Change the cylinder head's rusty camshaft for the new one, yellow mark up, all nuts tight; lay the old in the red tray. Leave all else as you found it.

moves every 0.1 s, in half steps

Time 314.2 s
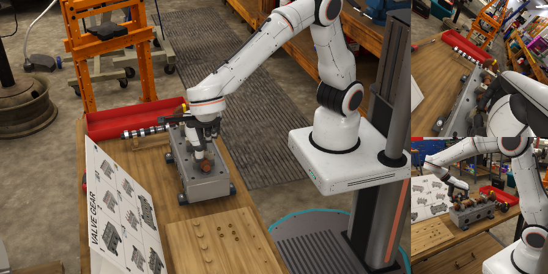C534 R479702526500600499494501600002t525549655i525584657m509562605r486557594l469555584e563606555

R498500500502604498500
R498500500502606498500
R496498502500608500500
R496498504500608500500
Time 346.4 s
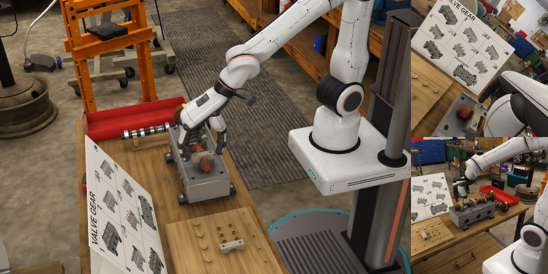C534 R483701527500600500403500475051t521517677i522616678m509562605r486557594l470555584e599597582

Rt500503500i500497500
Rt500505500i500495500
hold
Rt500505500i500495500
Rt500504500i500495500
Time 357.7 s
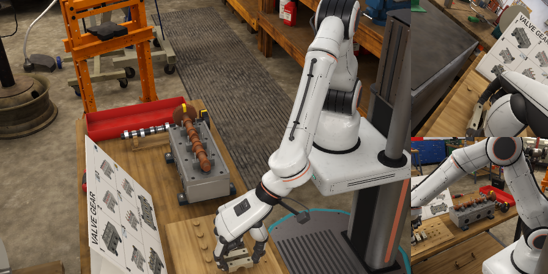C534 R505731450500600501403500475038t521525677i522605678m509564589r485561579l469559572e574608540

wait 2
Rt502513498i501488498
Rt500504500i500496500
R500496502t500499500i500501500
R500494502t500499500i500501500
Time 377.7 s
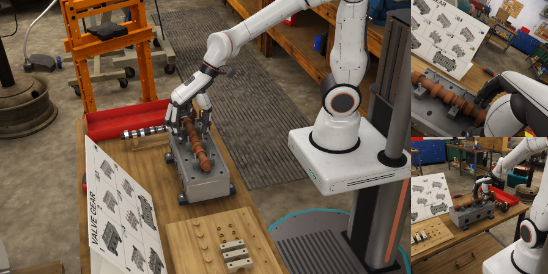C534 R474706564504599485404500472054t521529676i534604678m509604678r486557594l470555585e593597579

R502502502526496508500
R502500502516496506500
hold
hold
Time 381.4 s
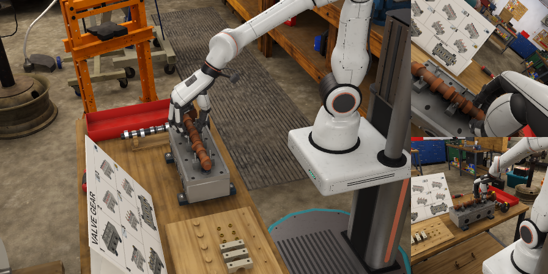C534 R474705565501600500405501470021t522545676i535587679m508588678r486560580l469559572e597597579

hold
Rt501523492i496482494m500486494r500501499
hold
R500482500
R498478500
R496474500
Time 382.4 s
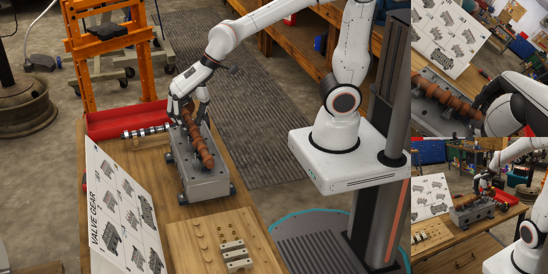C534 R473696564499600500405499470009t522550674i533580677m508582676r486561579l469559572e600597579

R502450500i497484494m500490495
R504478500t501511497i499494499m500496499
R502484500t502509497
R500484502t499488506i502504503m501505506r500496515l501496512
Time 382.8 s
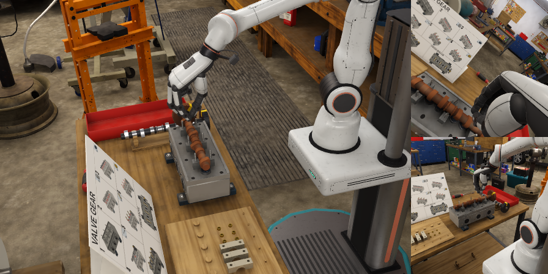C534 R473690564500600500405500470000t522561672i532574676m508575673r486561579l469559572e602597579

Rt499491505i502501502m501504505
Rt499494505i502500502m501502504
R500500500t500503501i500497500m500496500
R502502498498500504500t500495500i500510500m500507500
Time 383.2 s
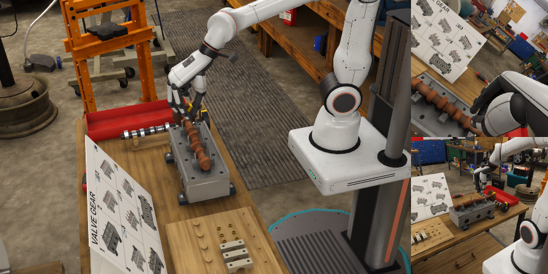C534 R473689564500600500405499470000t521554677i534574678m509577678r486557594l470555584e602597579

R504510494498502510500t500488500i499512500m500514500
R508518492496504514500t500482500i500519501m500517500
R510522490494506516500t500484500i500515500m500516500
R508524490494504518500i500513500
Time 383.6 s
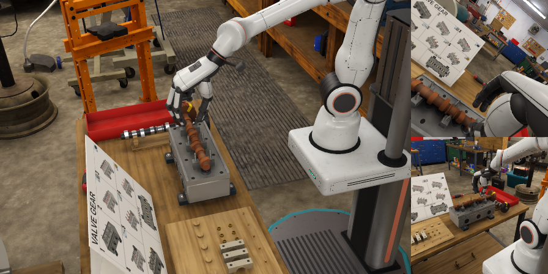C534 R473693562489599497404488473038t521536677i533595678m509596678r486557594l470555584e607598579

R506524490496504516500
R506526494498504512500
R504526496498502508500
R502526498
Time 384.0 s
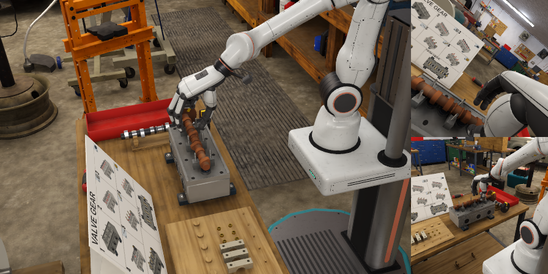C534 R474698561481598495405481475045t521533677i533600678m509600678r486557594l470555584e610598579

R502526500
R502526500
R500522500
R500518500
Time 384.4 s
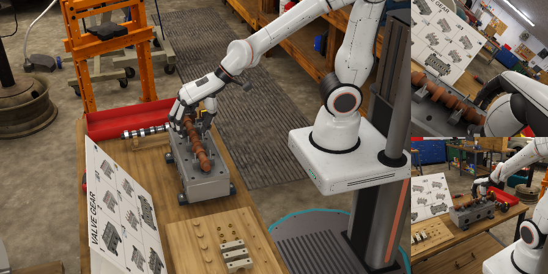C534 R474704561481598495405480475045t521533677i533600678m509600678r486557594l470555584e607598579

hold
hold
R502498502
hold
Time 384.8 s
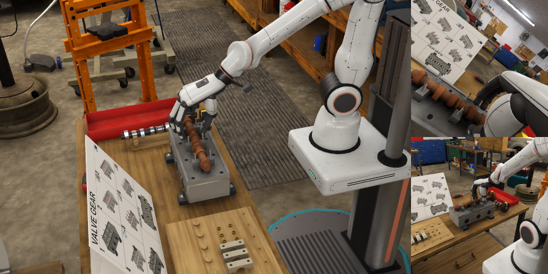C534 R474705561481598495405480475045t521533677i533600678m509600678r486557594l470555584e606598579

hold
Rt500507500i500494500m500495500
hold
Ri500494500m500495500
Rt500505500i500494500m500495500
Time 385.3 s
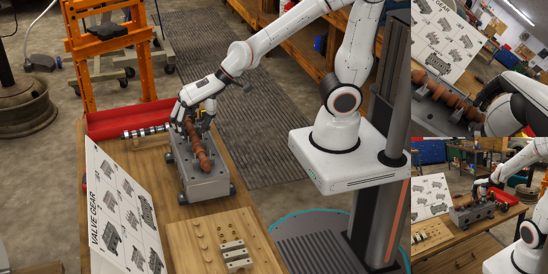C534 R474705561481598495405480475034t521539677i533594678m509595678r486557594l470555584e606598579

Rt500504500i500494500m500495500
Rt500504500i500494500m500495500
Rt500504500i500493500m500495500
Rt500505500i500498500m500495500
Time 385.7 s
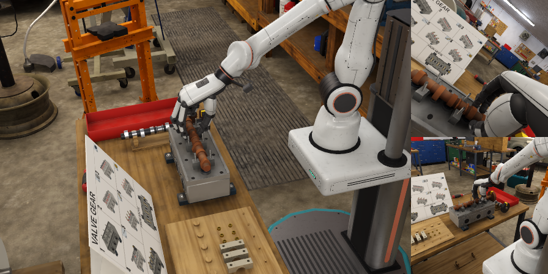C534 R474704561481598495405480475025t521543677i533589679m509590678r486557594l470555584e606598579

Rt500500499i500499499m500495500
Rt501506498i499494498m500498499r500500499
Rt502517495i499489497m499493497r500501496l501501497
Rt503527492i498484496m499489495r500500496l501501496
Rt503528491i498484495m499488494r500500496
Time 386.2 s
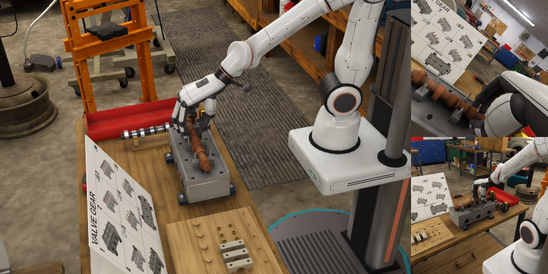C534 R474704561481598495405480475020t521545676i534587679m509587678r486557591l470556582e606598579

Rr500500496l501501496
R500500498500500498500i497484494m499488494r500500496
R498500498502500492500r500501496l501501497
R496500498504500486500r500501496l500501497
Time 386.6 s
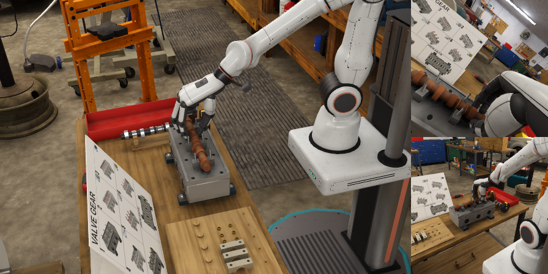C534 R474704561483599495405483475020t521545676i534586678m508587677r486557586l470557578e605598579

R496500498504500482500
R496500498506500476500i498485495r500501496l500501497
R494500498508500470500
R494500500510500466500t503528491m500489496r499501497l500501497
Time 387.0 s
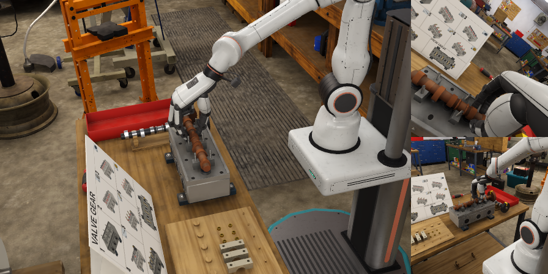C534 R473705560501600500403501475020t521545677i534586678m508587677r486558582l470558574e597597579

R494502500510500466500
R494504500510498466500r499502498
R494504500510498464500
R496506500510500464500
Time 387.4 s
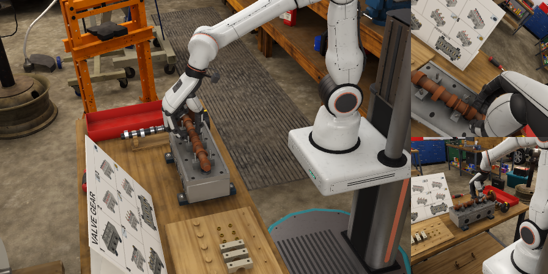C534 R473704560526596506407527476020t521544677i534586678m509586677r485560580l469559572e581598578

R496508500510500464500
R498508500508500470500
hold
hold
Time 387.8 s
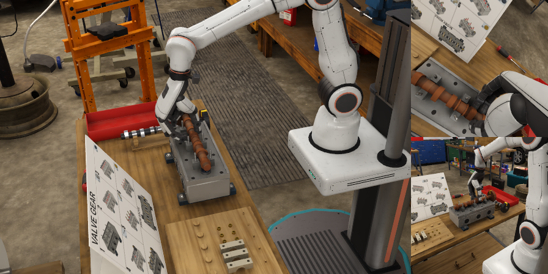C534 R472705560544589511414545478020t521544677i534585678m509586677r485560580l469559572e569600576

hold
R506502500500498498500
hold
hold
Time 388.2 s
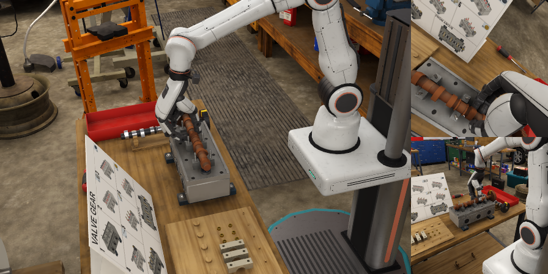C534 R472705560544589511414546478020t521544677i534585678m509586677r485560580l469559572e569600576

Rt501515496i499493498m500495498
Rt500501500i500499500m500499500
R506500502t500499500i500501500m500501500
R506498502498498500500t500499500i500502500m500502500
